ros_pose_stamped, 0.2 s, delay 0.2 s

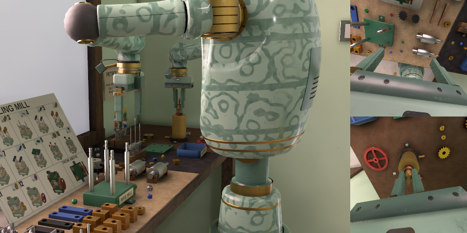R 420 -478 150, -1 0 -100, 99 10 -1, 17. L 346 118 220, 1 1 -100, 2 -100 -1, 110. Base. Camera -319 1424 491, 36 -91 -19, -93 -37 1
right_pose: {position: {x: 0.4197, y: -0.4778, z: 0.1498}, orientation: {x: -0.670, y: -0.742, z: 0.003, w: 0.004}}
right_gripper: {position: 0.0169}
left_pose: {position: {x: 0.3465, y: 0.1175, z: 0.2197}, orientation: {x: -1.000, y: -0.009, z: -0.003, w: 0.004}}
left_gripper: {position: 0.1100}
base: {forward: 0.0000, left: 0.0000, turn_left: 0.000}

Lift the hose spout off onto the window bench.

right_pose: {position: {x: 0.4202, y: -0.4773, z: 0.1683}, orientation: {x: -0.671, y: -0.742, z: 0.003, w: 0.003}}
right_gripper: {position: 0.0000}
left_pose: {position: {x: 0.3463, y: 0.1177, z: 0.2198}, orientation: {x: -1.000, y: -0.009, z: -0.004, w: 0.004}}
base: {forward: 0.0000, left: 0.0001, turn_left: 0.000}
